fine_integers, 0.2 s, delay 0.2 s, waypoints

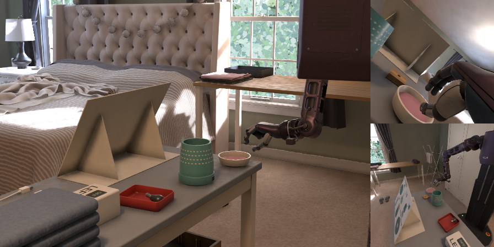R 319 -406 80, 63 -9 -77, 77 -12 63, 20, tips 13 23 104, 20 56 105, 5 56 105, -9 34 56, -18 33 49. Base. Camera -30 1165 516, 34 -91 -22, -94 -35 -1
31872,-40593,7968,19400,16710,5974,2040,1286,2307,10397,1986,5573,10518,543,5641,10504,-855,3371,5558,-1821,3301,4945,0,0,0

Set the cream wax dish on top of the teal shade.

31520,-41273,6339,19551,16268,5903,1944,1296,2289,10400,1989,5577,10516,521,5580,10468,-857,3371,5565,-1836,3306,4888,1,7,-3
